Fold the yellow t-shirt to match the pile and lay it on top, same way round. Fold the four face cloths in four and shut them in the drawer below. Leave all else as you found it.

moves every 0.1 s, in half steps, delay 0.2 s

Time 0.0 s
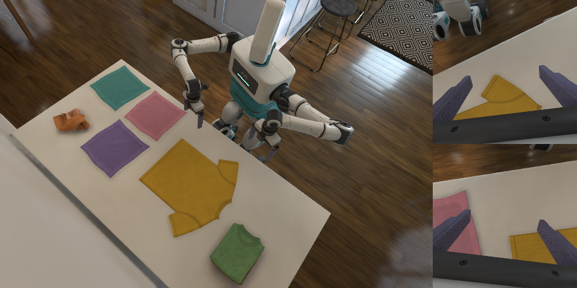C562 R489809451500600500556500417128e467753522 L573788397500600500557500418128e647731388

hold
R496494508 L502496496
R492484520498498501500 L506490491498498501500
R487476531497496502500 L508486490497496502500
R485472535498496504500 L511484488497496502500
R484472537499496503500 L510482486498496504500
R484472537498496501500 L512482485498496504500
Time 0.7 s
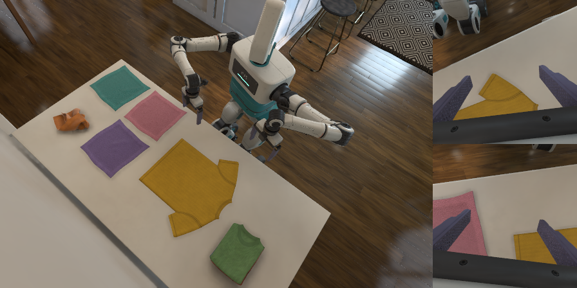C562 R486804457498600498558500419128e465751528 L575786394498600499558500419128e649734388

R482468541497496502500 L513482484497496502500e509512503
R482466544498496504500e496468551 L513480484497496502500e512498511
R482466544498496504500e499462552 L513478484497496502500e516490516
R480464545498496504500e499474552 L515478483497496502500e517486518
R479464548499496503500 L515478480495496503500e520484523
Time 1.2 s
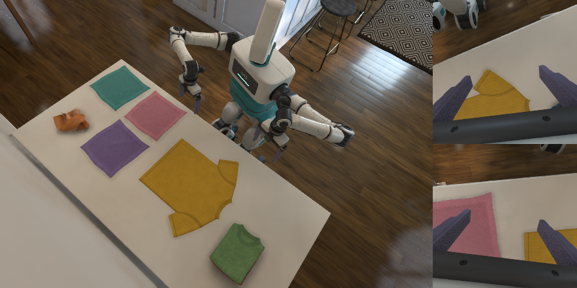C562 R481794469495600495562499421128e464745542 L578779389495600496562500421128e652737390

R479462551499496503500 L515476480495494503500e520482525
R479460551497494502500e506482559 L515476480495494503500e519478528
R477460552497494502500e511472563 L515476480495496503500e519474531
R477460552498496504500e513478559 L515474480495494503500e517480525
R477460552498496504500 L515474480495494503500e513494515
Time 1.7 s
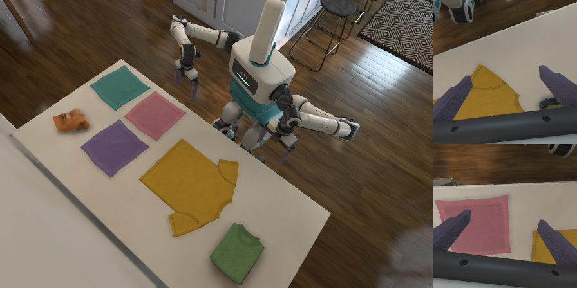C562 R475783483492599491565498424128e465740558 L582773384491599491565499424128e658732397

R477458552498494504500 L515476480497494502500e510498510
R478458553498494504500e518486555 L515476480497494502500e511492517
R478458553496496505500e521484556 L517474479495496503500e515482529
R477458552496496505500e519492550 L517474479495496503500e515482529
R477460552498494504500 L514474478496494505500e511490519
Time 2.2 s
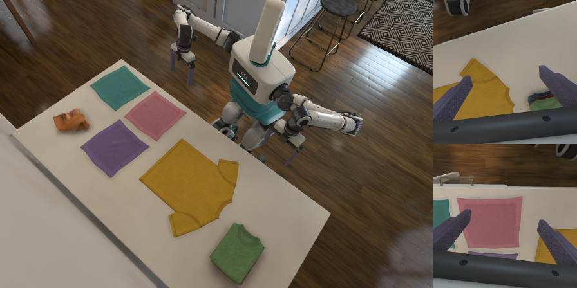C562 R469773496489599487569498427128e470737573 L586767379489599488569499427128e662729402

R477460552498494504500 L514476478496494505500
R477460552498496504500e522494543 L515476480495494503500
R479460551498496504500e524492542 L515476480495494503500
R478462549498496504500 L514476481495496503500
R478464546498496504500 L514476481497496502500
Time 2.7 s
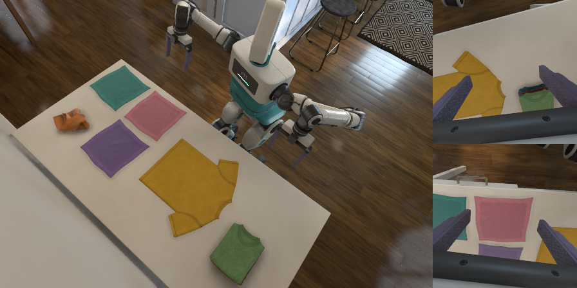C562 R463761512486598483573499432128e475736586 L591759372484597483573500432128e664728406

R480464545498496504500 L514478481497496502500
R480464545498496504500e522492529 L515478483495494503500
R482466544498496504500e529482531 L513480484495494503500
R485468542498496504500e529482529 L513480484497496502500
R483470538498496504500e527486525 L512482485497496502500
